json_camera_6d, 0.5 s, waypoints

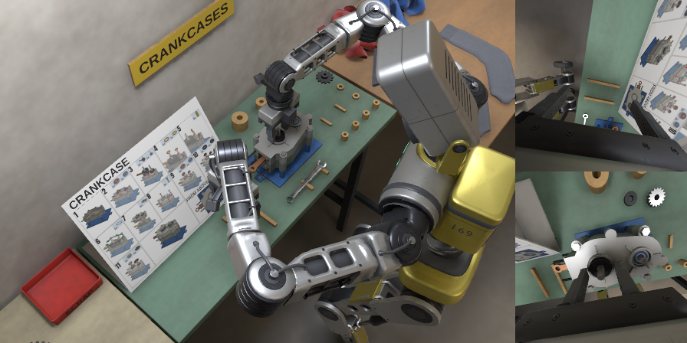R 55 -108 1447, 1 56 83, 65 -63 42, 47. L -53 82 1258, 0 56 83, -75 -54 37, 110. Base. Camera 1282, 0 -56 -83
{"right": {"position": [0.055, -0.108, 1.447], "rotation": [-0.758, -0.538, 0.368, 0.652, -0.631, 0.421], "gripper": 0.047}, "left": {"position": [-0.053, 0.082, 1.258], "rotation": [-0.656, 0.628, -0.419, -0.755, -0.543, 0.367], "gripper": 0.110}, "base": [0.000, 0.000, 0.000]}

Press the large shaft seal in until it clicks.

{"right": {"position": [0.055, -0.107, 1.449], "rotation": [-0.758, -0.539, 0.367, 0.652, -0.630, 0.422], "gripper": 0.033}, "left": {"position": [-0.053, 0.083, 1.259], "rotation": [-0.656, 0.628, -0.419, -0.755, -0.543, 0.368], "gripper": 0.110}, "base": [0.000, 0.000, 0.000]}
